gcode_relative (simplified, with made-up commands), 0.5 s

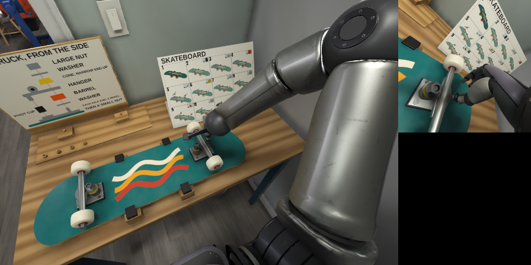R 461 -224 124, 0 1 -100, 94 -34 0, 19, tips 13 17 105, 13 61 105, 5 37 62, -8 33 55. Base. Head -25 52. Camera 119 -34 637, 56 -26 -79, -42 -91 0

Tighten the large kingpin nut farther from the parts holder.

G91 G1 X0.0 Y-0.4 Z43.6 A0.0 B0.0 C0.0 S18.6
